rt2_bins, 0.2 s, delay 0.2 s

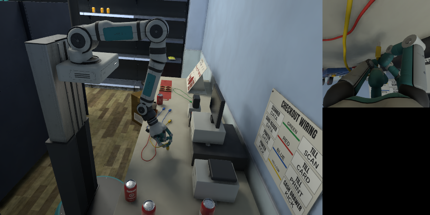R 502 -59 57, 57 -25 -78, 81 2 58, 30, tips 0 29 100, 25 -8 108, 7 9 136, 17 -23 68, -7 3 134. Base. Camera 507 -940 760, -5 88 -46, 99 9 5

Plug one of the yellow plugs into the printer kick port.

0 128 127 128 124 130 133 231 128 128 128 128 128 128 128 128 128 128 128 128 128 128 128 128 128 128
